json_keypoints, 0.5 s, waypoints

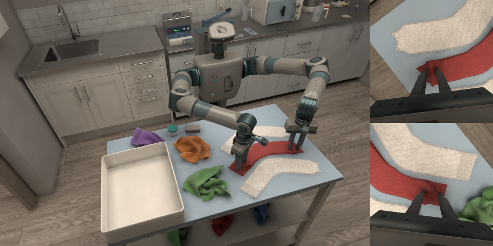R 728 -127 857, 0 0 -100, 59 -81 -1, 45. L 705 165 856, 0 0 -100, -37 -93 0, 28. Base. Camera 1373 -486 1761, -74 13 -66, 23 97 -7
{"right": {"points": [729.0, -127.4, 976.8, 709.3, -100.7, 857.0, 747.7, -153.2, 856.7]}, "left": {"points": [704.0, 164.8, 975.9, 695.7, 142.1, 855.9, 713.3, 186.9, 855.9]}, "base": [0.0, 0.0, 0.000]}

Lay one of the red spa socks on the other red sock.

{"right": {"points": [729.2, -127.3, 976.1, 709.7, -100.9, 856.2, 748.1, -153.4, 856.0]}, "left": {"points": [701.0, 155.5, 972.0, 695.8, 140.6, 851.9, 707.7, 170.8, 852.0]}, "base": [0.0, -0.1, 0.000]}
